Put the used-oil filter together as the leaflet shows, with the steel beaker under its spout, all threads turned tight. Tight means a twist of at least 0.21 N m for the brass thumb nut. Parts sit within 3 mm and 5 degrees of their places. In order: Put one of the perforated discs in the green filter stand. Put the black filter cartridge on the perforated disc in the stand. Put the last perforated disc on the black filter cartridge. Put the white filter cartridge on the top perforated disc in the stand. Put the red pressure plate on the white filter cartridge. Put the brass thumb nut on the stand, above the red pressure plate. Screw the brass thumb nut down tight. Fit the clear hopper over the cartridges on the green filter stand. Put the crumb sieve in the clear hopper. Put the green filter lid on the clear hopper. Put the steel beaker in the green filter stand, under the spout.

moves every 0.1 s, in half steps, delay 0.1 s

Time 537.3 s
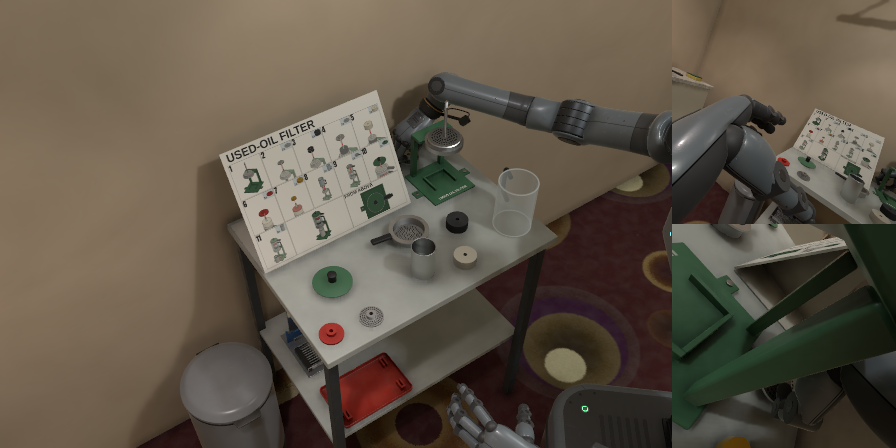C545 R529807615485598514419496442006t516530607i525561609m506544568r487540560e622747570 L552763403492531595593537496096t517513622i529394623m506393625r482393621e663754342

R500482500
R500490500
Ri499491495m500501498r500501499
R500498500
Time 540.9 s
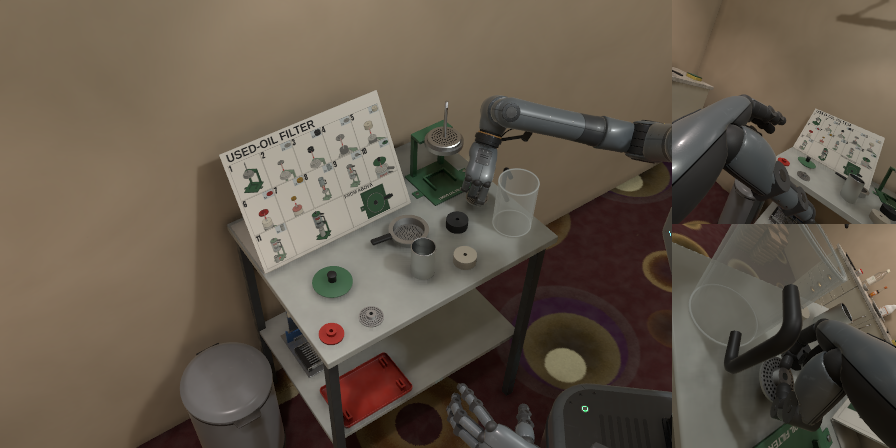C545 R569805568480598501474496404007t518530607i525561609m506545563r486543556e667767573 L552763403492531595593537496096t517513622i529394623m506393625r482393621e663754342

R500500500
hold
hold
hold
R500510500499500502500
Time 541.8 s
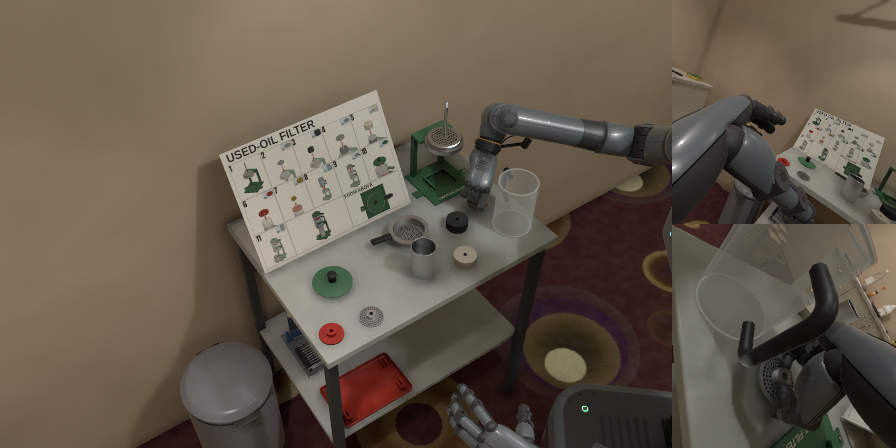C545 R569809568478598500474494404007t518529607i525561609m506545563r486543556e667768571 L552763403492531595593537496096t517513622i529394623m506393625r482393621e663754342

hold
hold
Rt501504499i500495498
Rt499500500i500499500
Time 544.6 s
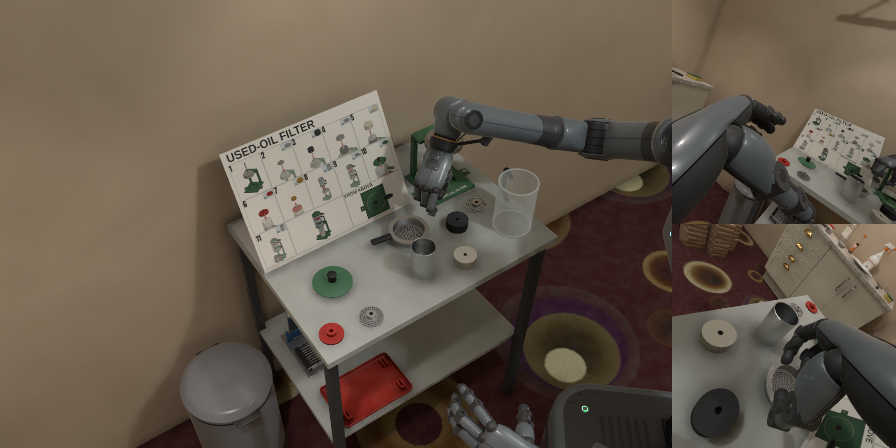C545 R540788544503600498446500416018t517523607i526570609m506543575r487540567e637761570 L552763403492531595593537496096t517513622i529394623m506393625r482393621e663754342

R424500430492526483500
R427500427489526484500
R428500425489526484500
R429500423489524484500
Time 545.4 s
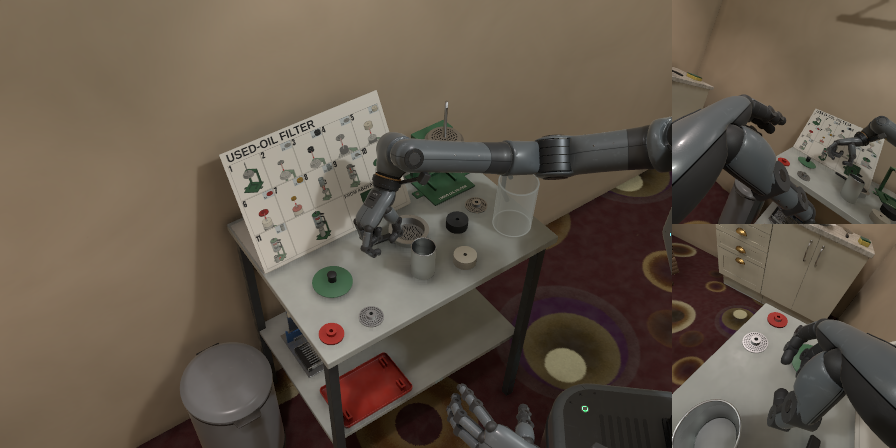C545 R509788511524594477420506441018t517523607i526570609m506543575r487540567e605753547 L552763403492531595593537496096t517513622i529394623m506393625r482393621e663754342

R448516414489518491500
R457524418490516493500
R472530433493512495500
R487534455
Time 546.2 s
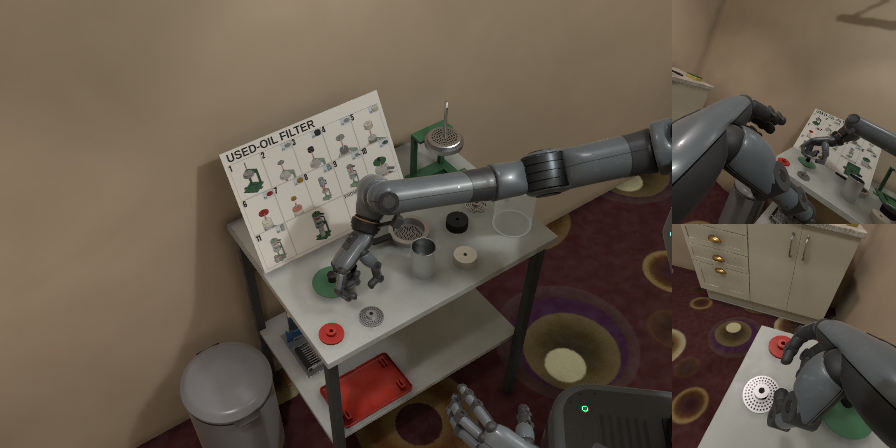C545 R498795488527590466412509453018t517523607i526570609m506543575r487540567e594745525 L552763403492531595593537496096t517513622i529394623m506393625r482393621e663754342

hold
R505514493
R509530489
R511542485
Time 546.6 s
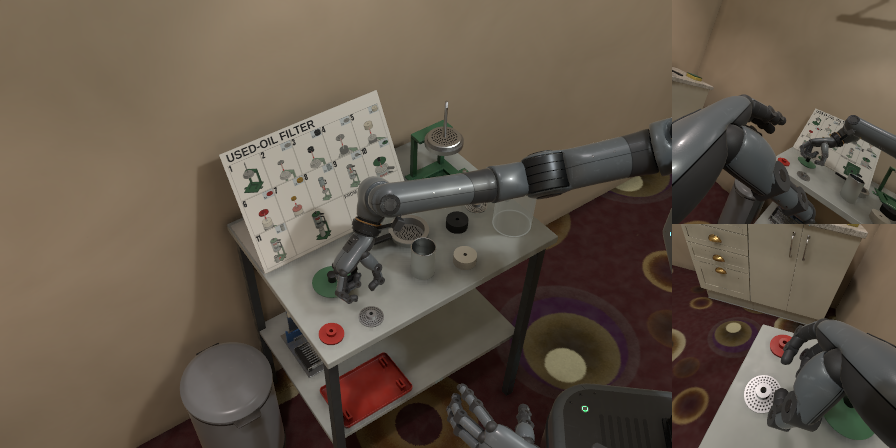C545 R499797487527590466412509452018t517523607i526570609m506543575r487540567e595746525 L552763403492531595593537496096t517513622i529394623m506393625r482393621e663754342

R512546483
R513542486
R511534490
R508526492
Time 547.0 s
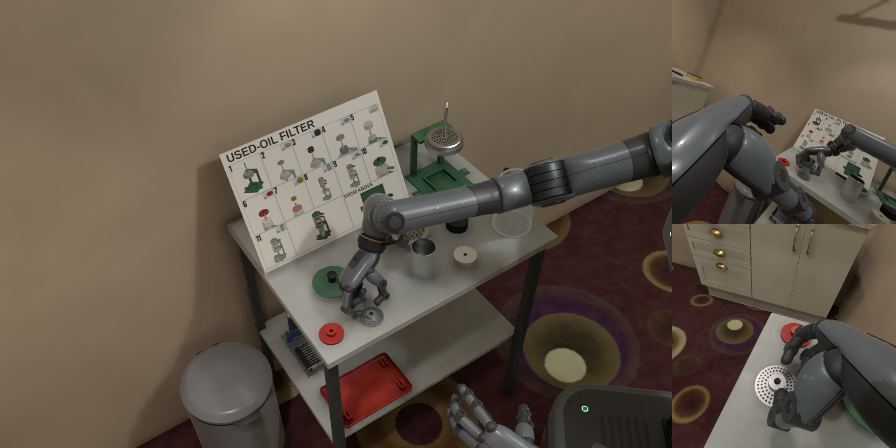C545 R502807484527590466412509453018t517523607i526570609m506543575r487540567e597751524 L552763403492531595593537496096t517513622i529394623m506393625r482393621e663754342

R505520493
R502510496
hold
hold
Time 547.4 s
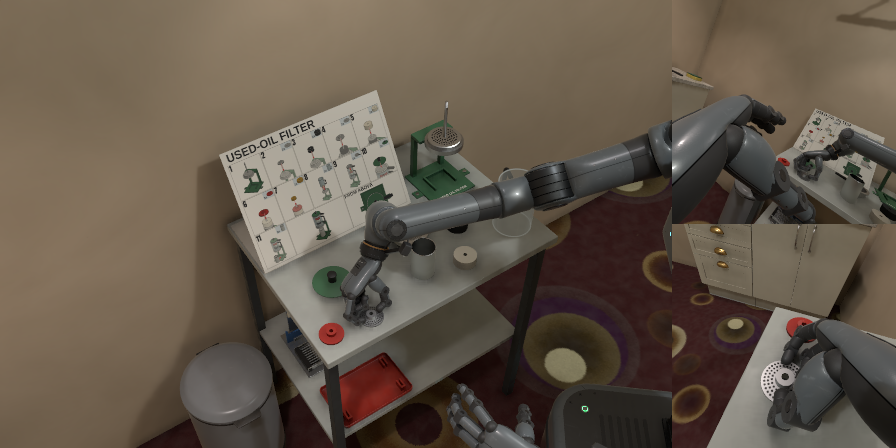C545 R502810482527590466412508452018t517523607i526570609m506543575r487540567e597752523 L552763403492531595593537496096t517513622i529394623m506393625r482393621e663754342

Rt500505500i499495500
hold
hold
Ri500495500
Ri500495500
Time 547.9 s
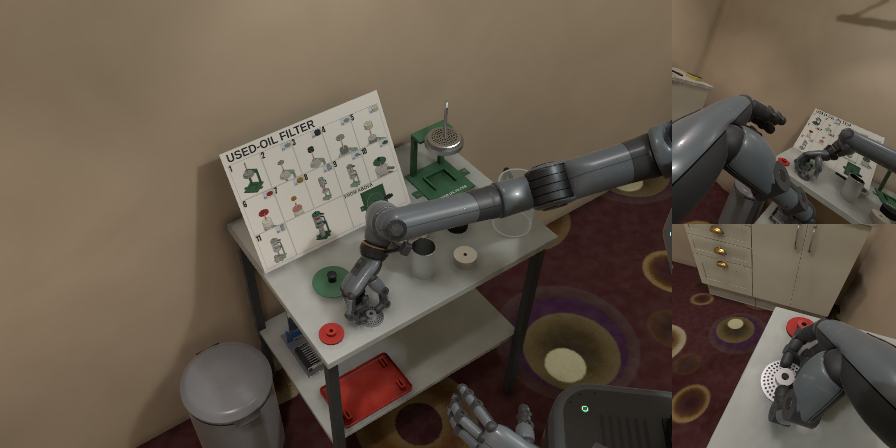C545 R502810482527590466412508452011t517527607i526565609m506543575r487540567e597752523 L552763403492531595593537496096t517513622i529394623m506393625r482393621e663754342

Rt500501500i500495500
Rt500503500i500501500
Rt500501500i500499499
Rt500504499i499495498m500500498r500500498
Rt500506498i499491496m500500497r500500497
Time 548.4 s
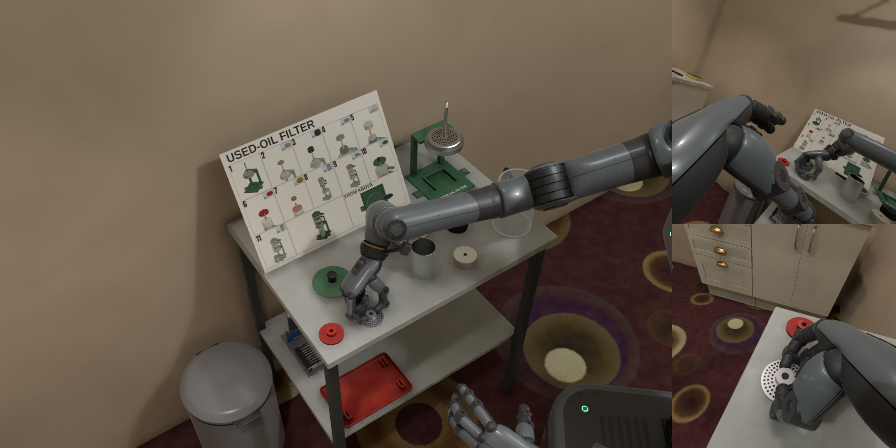C545 R502810483527590466412508452008t518529607i525563609m506543575r487540567e597752523 L552763403492531595593537496096t517513622i529394623m506393625r482393621e663754342

Rt500507497i499491496
R501498498t501507498m500500497r500500497
R501492498t501504499i500495498m500500497r500500497
R500484500t501503499m500500497
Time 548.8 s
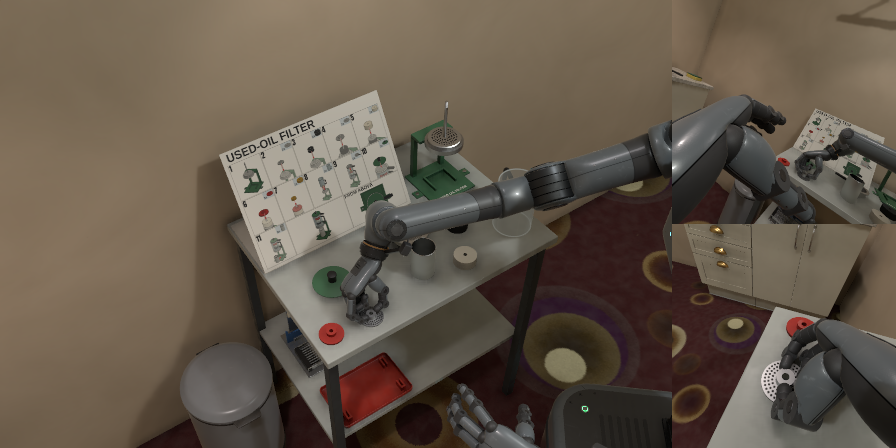C545 R503810482527590466412509452006t517529607i525561609m506543572r487540564e597752523 L552763403492531595593537496096t517513622i529394623m506393625r482393621e663754342

R499476502m500500497r500500497
R500472500t501503499m500500497
R501472498m500500497r500500497
R500478500
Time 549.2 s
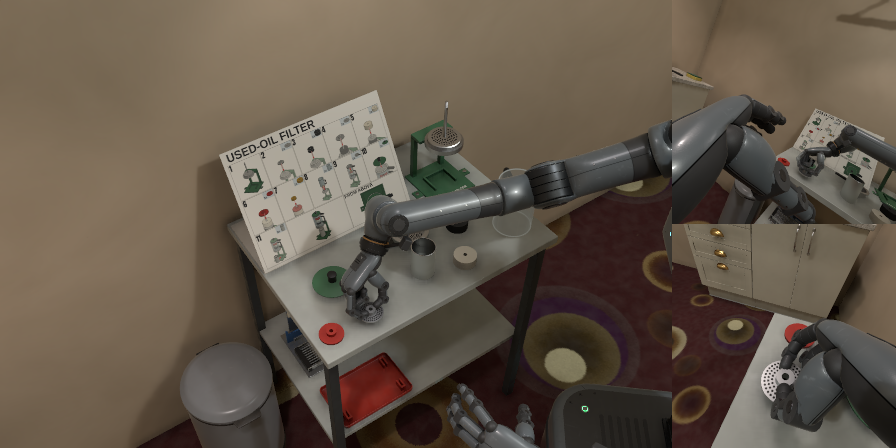C545 R502805482527590466412508453006t517529607i525561609m506544568r487540560e598753525 L552763403492531595593537496096t517513622i529394623m506393625r482393621e663754342

R501488503m500501498r500501498
R502494501
hold
hold
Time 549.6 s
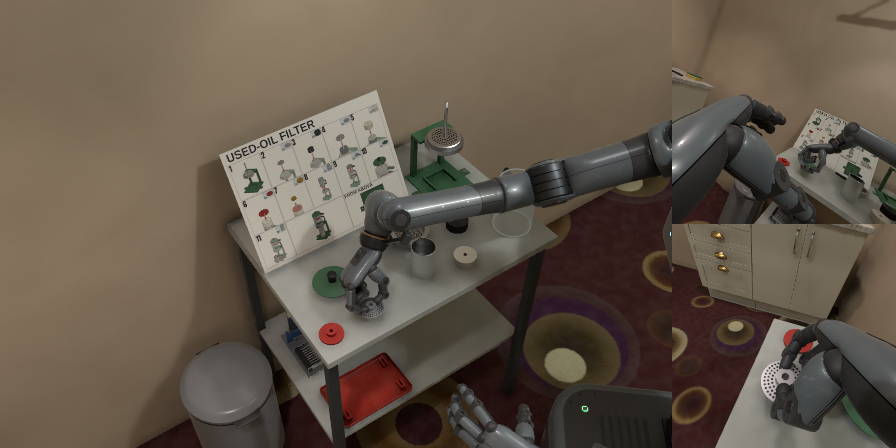C545 R503802483527590466412508453007t517529607i525561609m506544565r487541558e598753526 L552763403492531595593537496096t517513622i529394623m506393625r482393621e663754342

hold
R498478504
R497456512
R494438534
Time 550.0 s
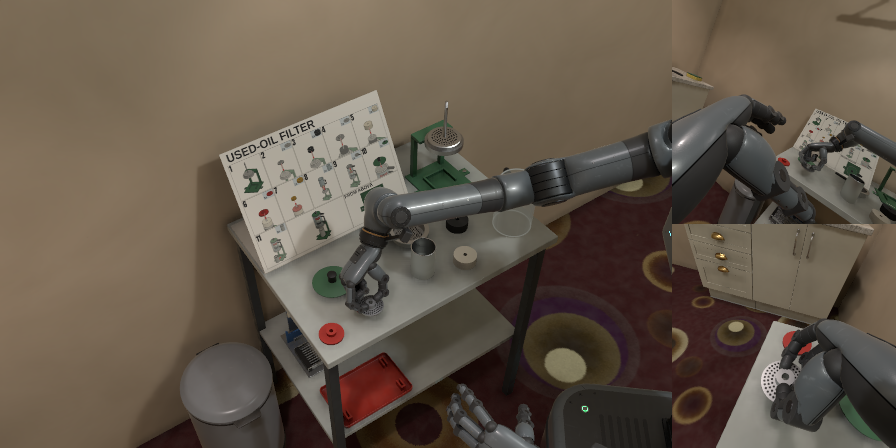C545 R502799483527590466412508453007t517529607i525561609m506545565r487541557e598753526 L552763403492531595593537496096t517513622i529394623m506393625r482393621e663754342

R492432558
R496434575498506499500
R502444586498514499500
R508450593500522500500e523506562
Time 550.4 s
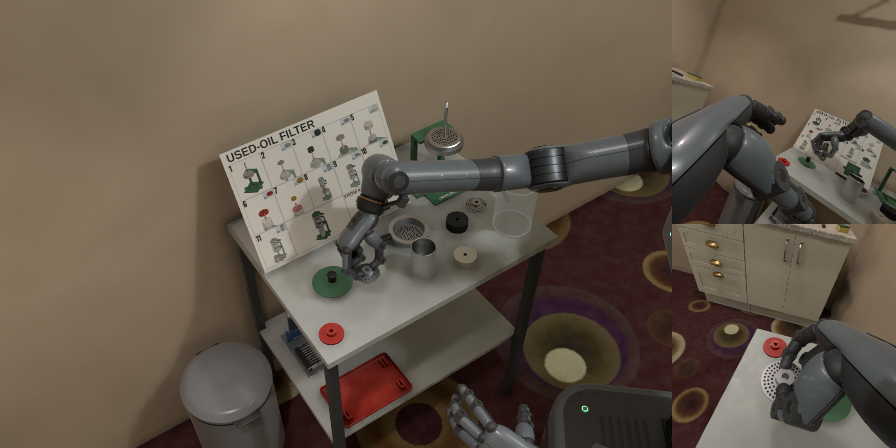C545 R501785497526590465411508456007t517529607i525561609m506545565r487541557e598749533 L552763403492531595593537496096t517513622i529394623m506393625r482393621e663754342

R512452593500526500500e531508564
R519456591501528498500
R523456588501530498500m500500499r500501500
R527456588500532500500
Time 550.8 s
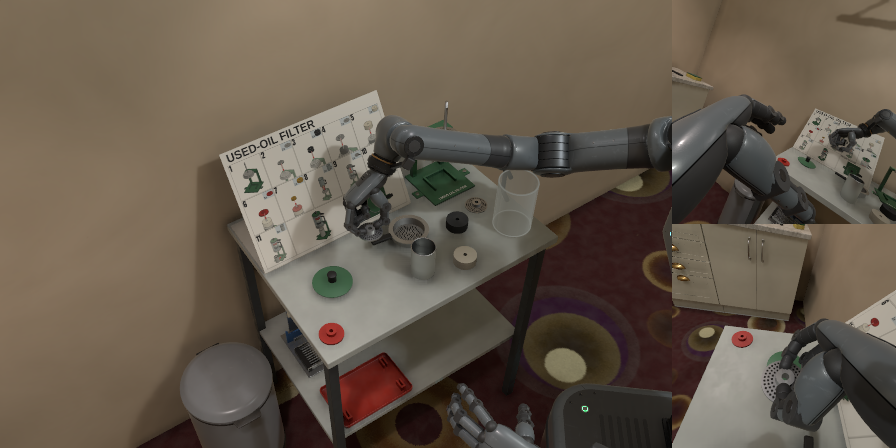C545 R504775517518590460404509475007t517529607i525561609m506545565r487541557e604751547 L552763403492531595593537496096t517513622i529394623m506393625r482393621e663754342

R532454588500532500500t501504498i499494497r500501499
R537454586500532500500t501505498i499493497
R540454585500532500500t501506498
R543454582500534500500t501507498i499492496
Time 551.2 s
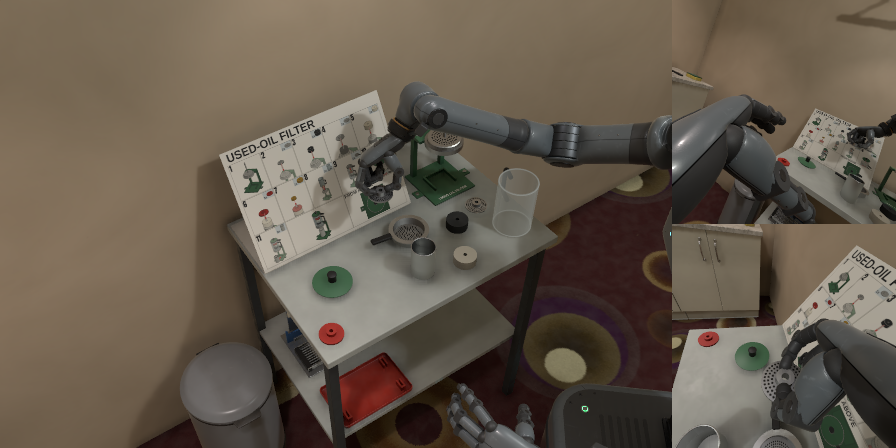C545 R510765536507590457400508500007t517529607i525561609m506545564r486542557e613754558 L552763403492531595593537496096t517513622i529394624m506393625r482393621e663754342

R545454578501534498500t501508497i499491495
R547454577501532498500t502508497
R550452576500530500500t502509497i499490495
R552454575500530500500
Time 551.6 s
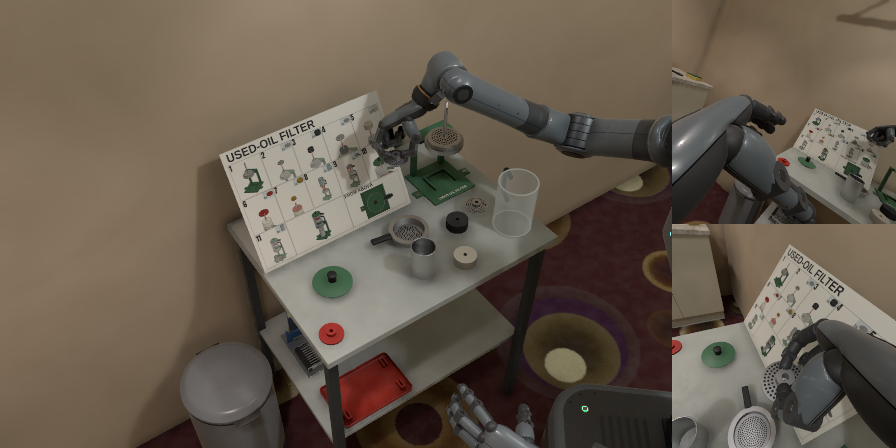C545 R520755554496590457404508526007t517529607i525561609m506545564r486542556e623754566 L552763403492531595593537496096t517513622i529394623m506393625r482393621e663754342

R556454572500530500500
R558454571501528498500
R561454570501526498500
R563456566500520500500
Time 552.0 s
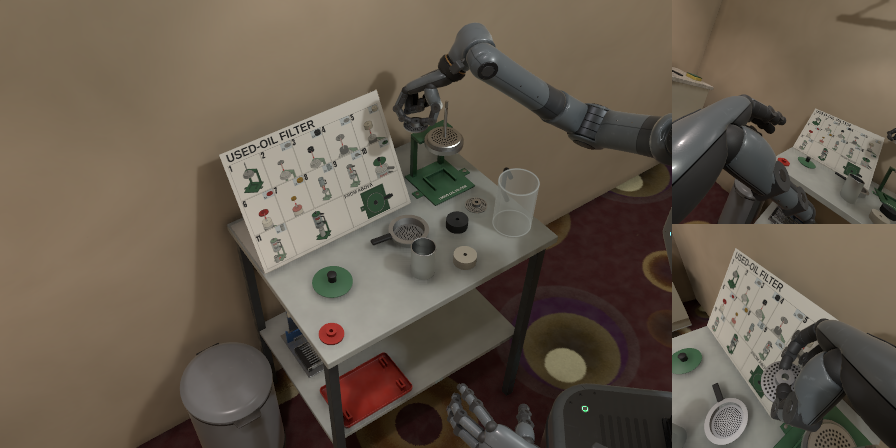C545 R532744571487590459412508547007t517529607i525560609m506545564r486542556e632753573 L552763403492531595593537496096t517513622i529394623m506393625r482393621e663754342

R564458565500514500500
R561466561
R554478552
R541496537501500498500t502508497i499491495m500501499
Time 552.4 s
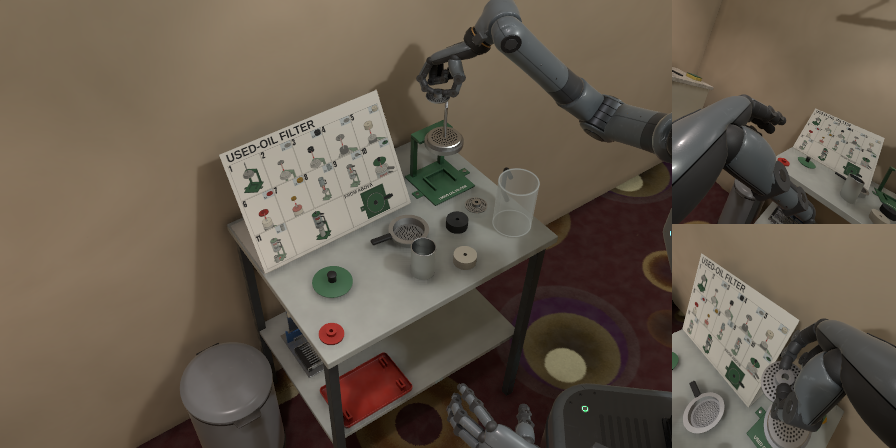C545 R545736585482590460417508555007t517529607i525560609m506545564r486542556e640752578 L552763403492531595593537496096t517513622i529394623m506393625r482393621e663754342

R525514522t502505499i500494497
R511530509t502504499
R504536502
R500524500t501504499m500499501
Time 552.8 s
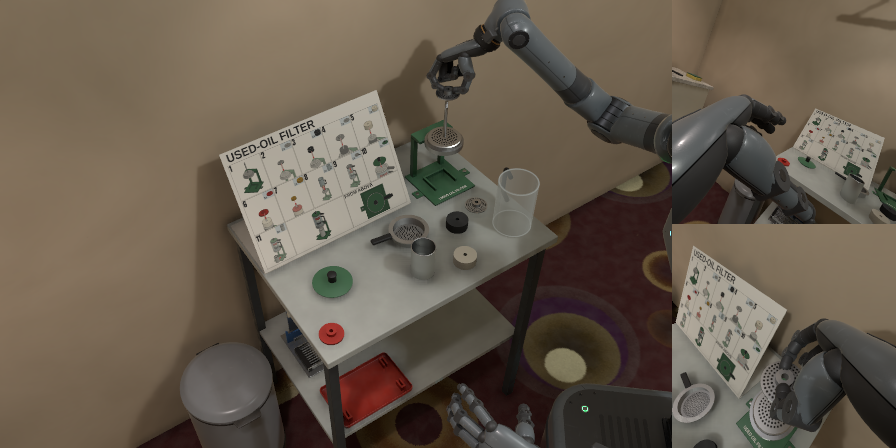C545 R550740589483590461417508555007t518529607i525560609m506546563r486542556e645753578 L552763403492531595593537496096t517513622i529394623m506393625r482393621e663754342

Rr500500501
hold
hold
R499506502
R498514506
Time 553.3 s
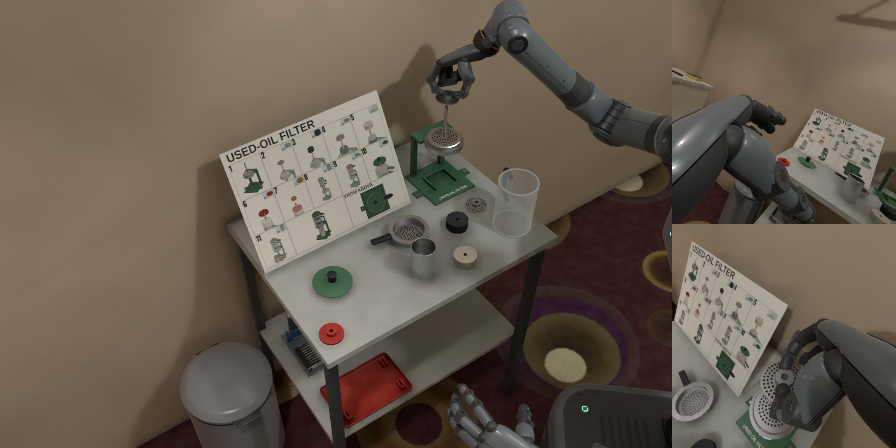C545 R550742589483590461417508555007t518529608i525560609m506545564r486542557e646755578 L552763403492531595593537496096t517513622i529394623m506393625r482393621e663754342

R498516506
R499514502
R500514500
R502512501
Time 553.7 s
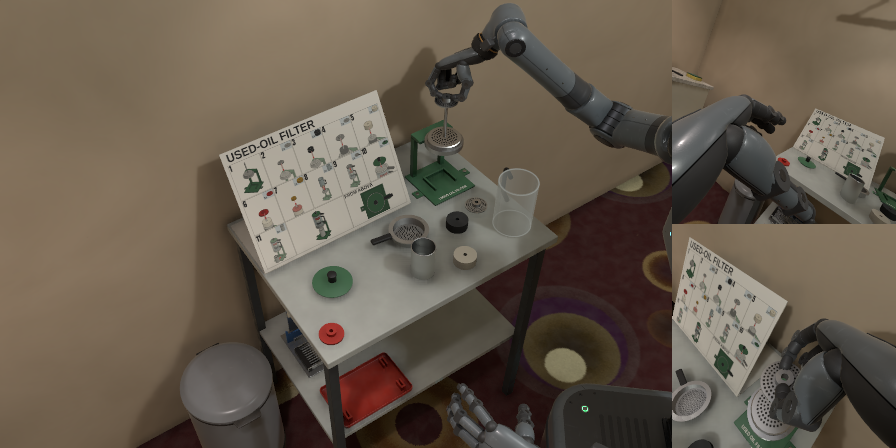C545 R550745590483590461417508555007t518529608i525560609m506545564r486542557e647756577 L552763403492531595593537496096t517513622i529394623m506393625r482393621e663754342

hold
R500502500
hold
hold
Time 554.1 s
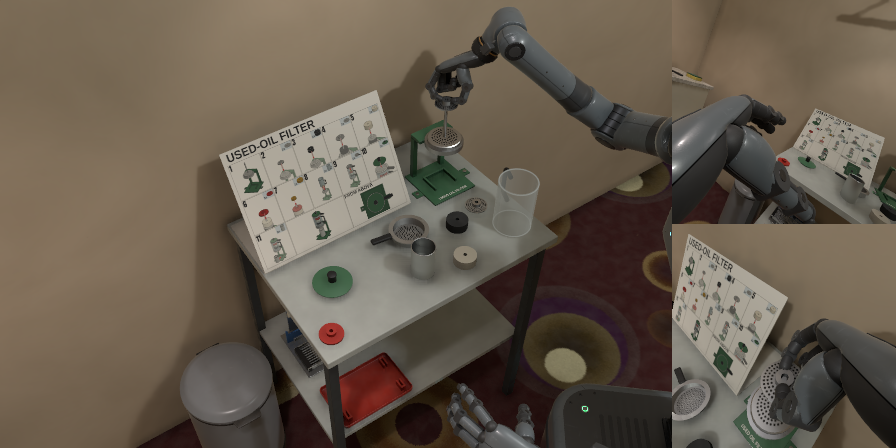C545 R550747590483590461417508555007t518529608i525560609m506545564r486542557e648757577 L552763403492531595593537496096t517513622i529394623m506393625r482393621e663754342

R500514500
R500532500
R500542500
R500544500
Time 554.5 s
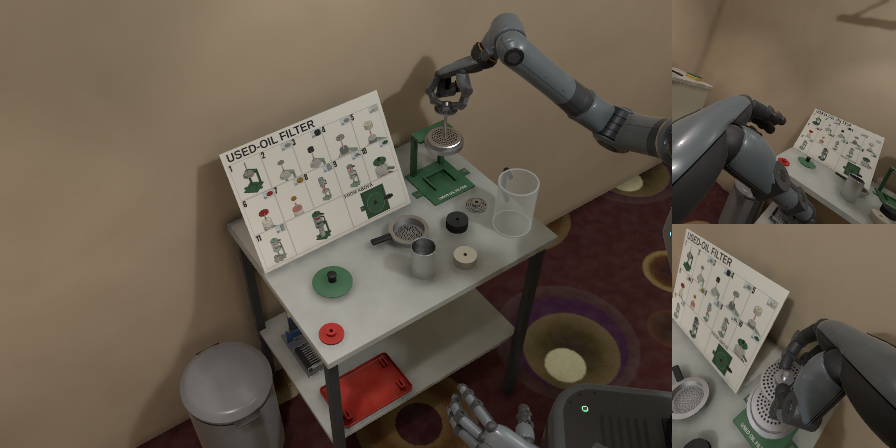C545 R550752590483590461417508555007t518529608i525560609m506545564r486542557e649759576 L552763403492531595593537496096t517513622i529394623m506393625r482393621e663754342

R500542500
R500544500
R500544500
R500544500
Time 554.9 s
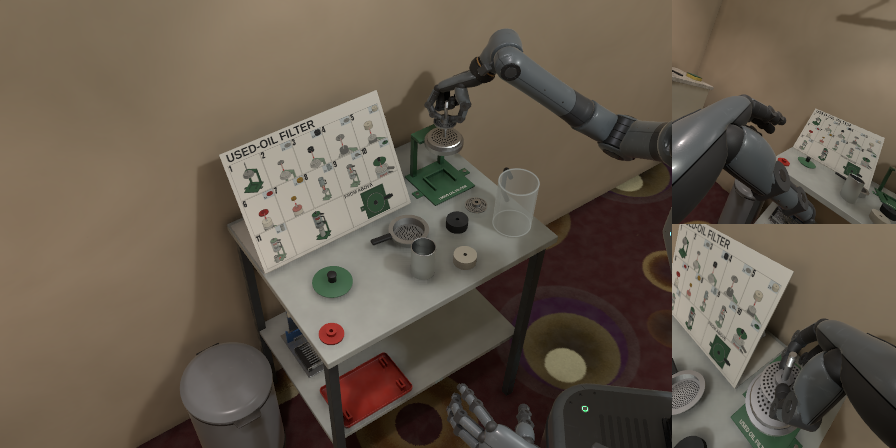C545 R550762590483590460417508555007t518529608i525560609m506545564r486542557e652763574 L552763403492531595593537496096t517513622i529394623m506393625r482393621e663754342

R500542500
R500536500
R502526501
R500518500
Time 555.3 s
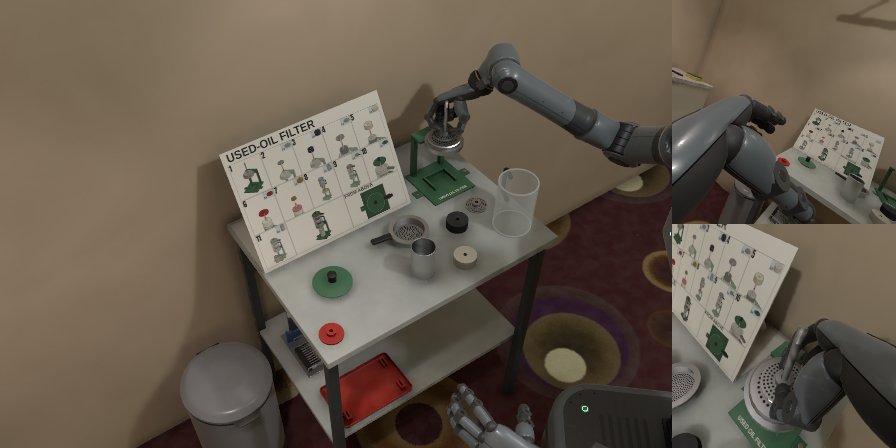C545 R550770590483590460417508555007t518529608i525560609m506545564r486542557e655767572 L552763403492531595593537496096t517513622i529394623m506393625r482393621e663754342

R500508500
Rt500503499i500496498
Rt500501500i500499500
Rt500499500i500501500
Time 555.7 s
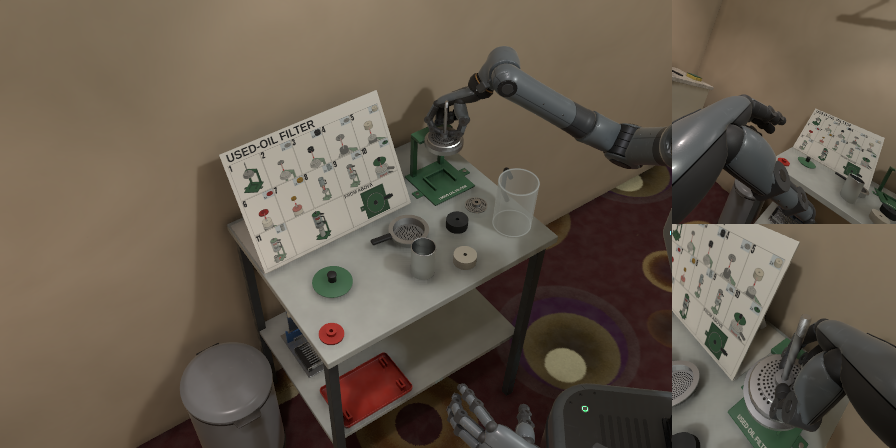C545 R550771590483590461417508555007t518529608i525560609m506545564r486542557e656768571 L552763403492531595593537496096t517513622i529394623m506393625r482393621e663754342

Rt500498500i500501500
Rt500497500i500502499
Rt500497500i500502500
Rt500494501i501508500m500500502r500499501
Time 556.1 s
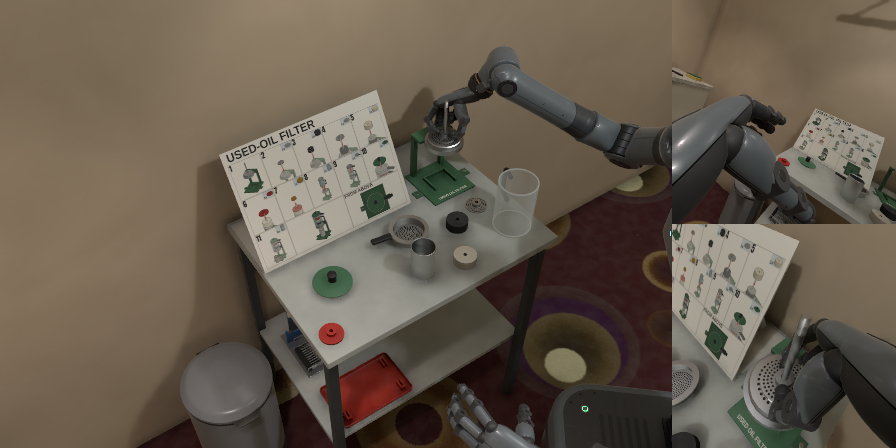C545 R550772590483590461417508555010t518526607i525562609m506545564r486542557e656768571 L552763403492531595593537496096t517513622i529394623m506393625r482393621e663754342

Rt500494500m500499505r500499505
Rt499494501i501507500m500499507r500499505
Rm500499507r500499506
R500498500t499501500i500503500m500500506r500499505
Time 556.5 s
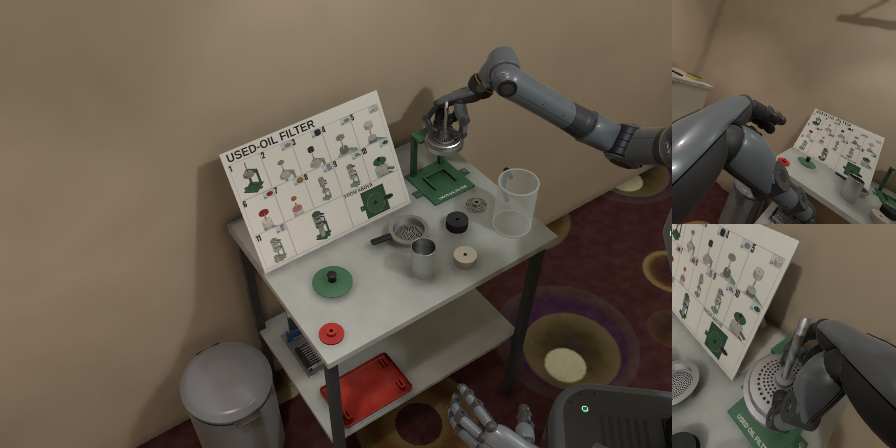C545 R550772590483590461417508555020t518520608i526569609m506543570r487541562e656768571 L552763403492531595593537496096t517513622i529394623m506393625r482393621e663754342

R502484505i500501500r500499504
R505466513t500504499i500496499m500501501r500500501
R509448519t501506498i500492497m500500497r500500497
R510442522t500502500i500499500m500500501r500500501
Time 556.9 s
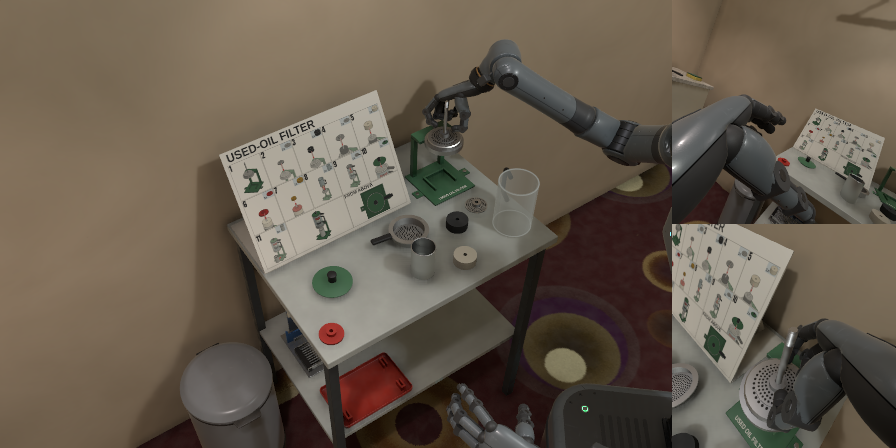C545 R551767592483590461417508555017t517522607i526569608m506544574r487540566e655766572 L552763403492531595593537496096t517513622i529394623m506393625r482393621e663754342

R509448519t500502500i500499500m500500501r500500501
R507460514t499498501i500503502m500500502r500500502
R503478508r500500501
R501492503
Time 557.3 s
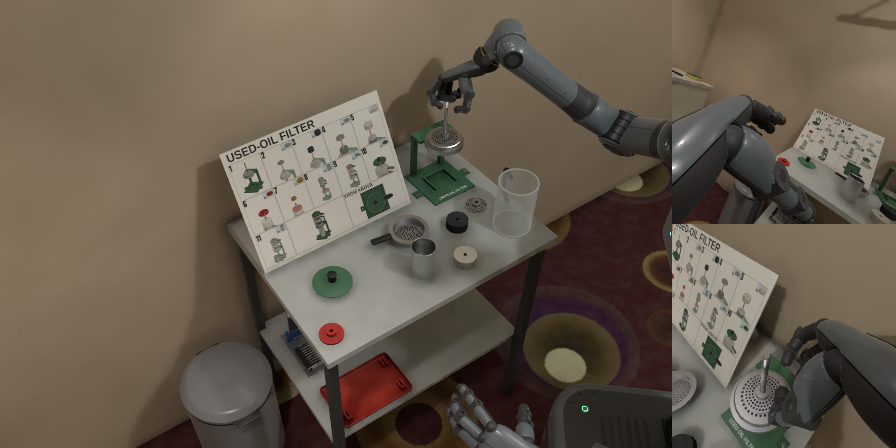C545 R553756596483590461417508555015t517524607i526568608m506544574r487540566e652761575 L552763403492531595593537496096t517513622i529394624m506393625r482393621e663754342

hold
hold
R500500500 L500498500
R500490500e505486504 L500490500e500492500
R500474500e505470504 L500476500e500476500
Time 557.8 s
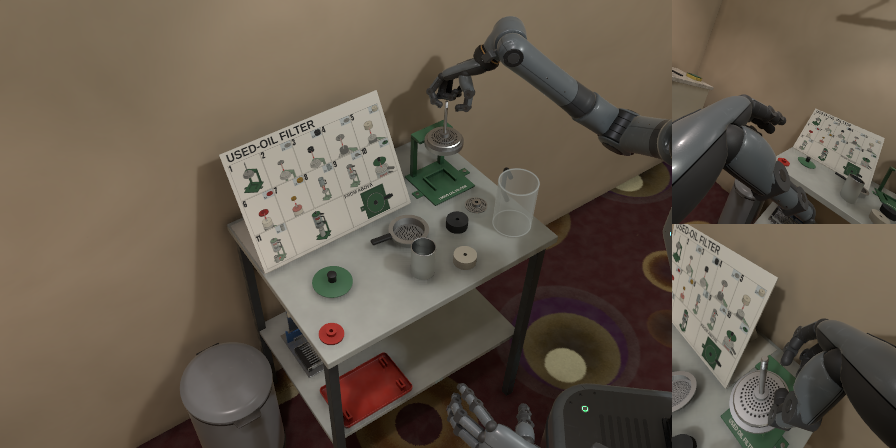C545 R553756596483590460417508555016t517523608i526569609m506544574r487540567e652761576 L552762403492531595593537496096t517513622i529394623m506393625r482393621e663753342

R500460500e499460502 L500460500e500462500
R500452500e497456501 L500450500e501454498
R500450500e497454501 L500450500e501454498
R500454500e499456502 L500454500e501456498
